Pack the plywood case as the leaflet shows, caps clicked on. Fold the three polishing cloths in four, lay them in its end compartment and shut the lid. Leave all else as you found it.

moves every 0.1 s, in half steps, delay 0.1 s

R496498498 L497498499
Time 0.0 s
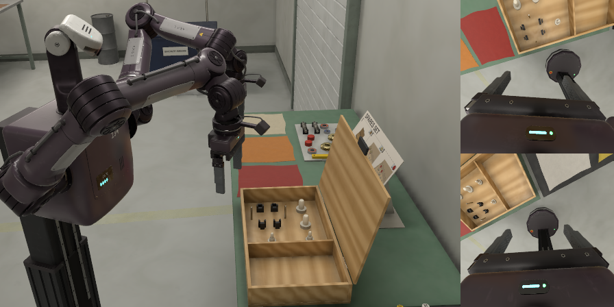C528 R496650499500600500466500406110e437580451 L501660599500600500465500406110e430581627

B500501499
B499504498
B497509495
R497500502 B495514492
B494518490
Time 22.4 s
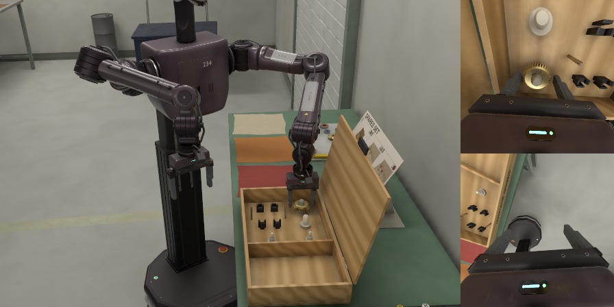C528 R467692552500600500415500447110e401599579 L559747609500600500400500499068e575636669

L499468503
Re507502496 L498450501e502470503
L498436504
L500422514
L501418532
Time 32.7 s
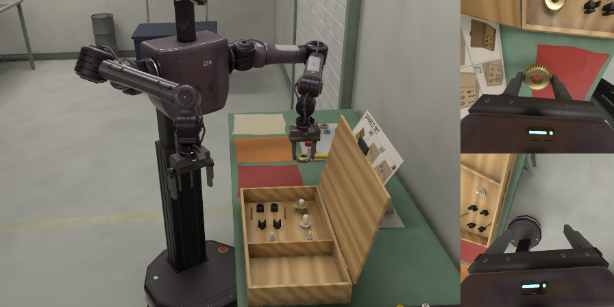C528 R467692552500600500415500447110e401599579 L564720647500600500400500499060e582638719

L474498407e504472391
Re506502498 L480498409e494466390
Re506502498 L486500407e486462393
L492500405e476456395
Re506500498 L497498405499500498500e469468399
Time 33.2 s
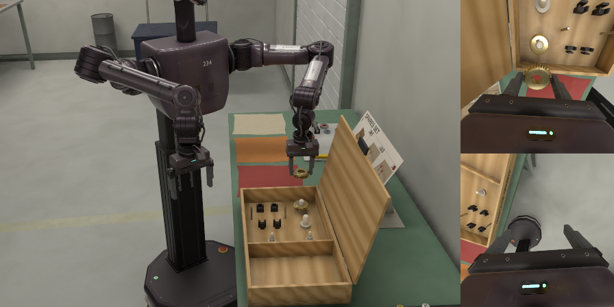C528 R467692552500600500415500448110e401599579 L559721620499600500400499499060e583630689

L498500407e462486406
L497502409
L499500408
L498516418
L496532434
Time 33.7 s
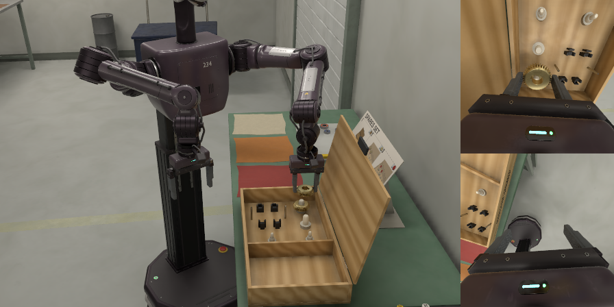C528 R467692552500600500415500447110e401600579 L559723593500600500400500499060e573627664

L496544460
L500548486
L502540499
L502528506
L499512506
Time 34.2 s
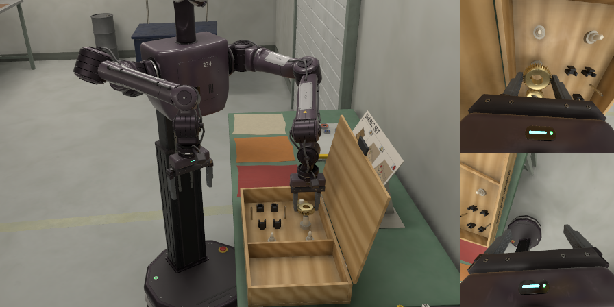C528 R467692552500600500415500447110e400600579 L559735585500600500400500499060e565635654

hold
L499496503
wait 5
L500496504
hold
hold
hold
hold
L498498504
L498502504
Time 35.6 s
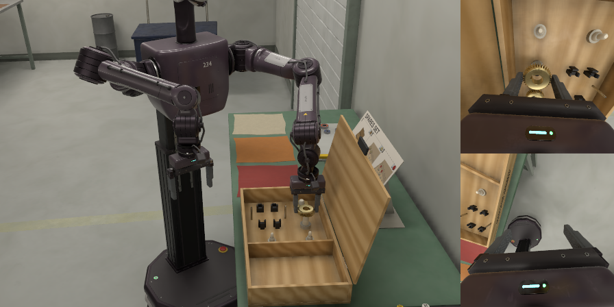C528 R467692552500600500415500447110e401600579 L559736585500600500400500499060e565636654

L499504506
L500504504
L499506503
L499506503
L498506504
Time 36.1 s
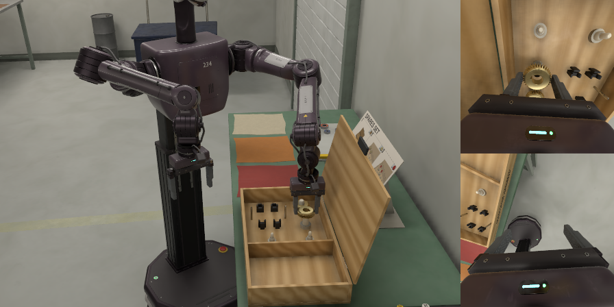C528 R467692552500600500415500447110e401600579 L559738586500600500400500499060e565637654

L499506503
L498506504
L499506506503500501500
L499506506
L499506506
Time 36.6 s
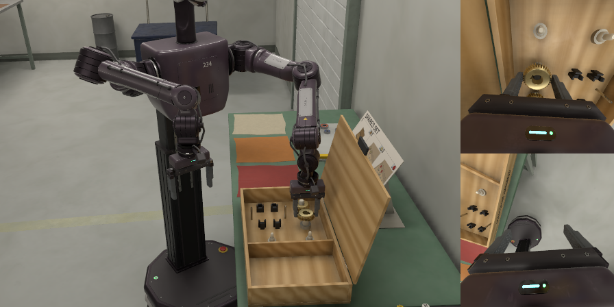C528 R467692552500600500415500447110e401600579 L559741585500600500400500499060e564639653

L499506506
L499506506
L499506506
L499506506
L499506506
